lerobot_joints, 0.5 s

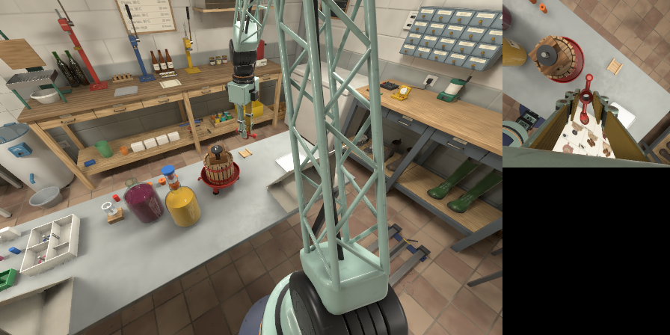R joints 16 31 103 -1 45 -44, 743 -204 1078, 0 -1 -100, 49 -87 1, 33. Torso joints 155. Camera 51 169 1588, 62 -36 -70, -50 -86 0
{"j1.pos": 15.6, "j2.pos": 31.3, "j3.pos": 103.5, "j4.pos": -1.1, "j5.pos": 45.3, "j6.pos": -43.8, "grip.pos": 19, "t1.pos": 155.0}

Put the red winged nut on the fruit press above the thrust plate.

{"j1.pos": 6.7, "j2.pos": 29.8, "j3.pos": 104.1, "j4.pos": 0.3, "j5.pos": 46.2, "j6.pos": -36.5, "grip.pos": 10, "t1.pos": 155.0}
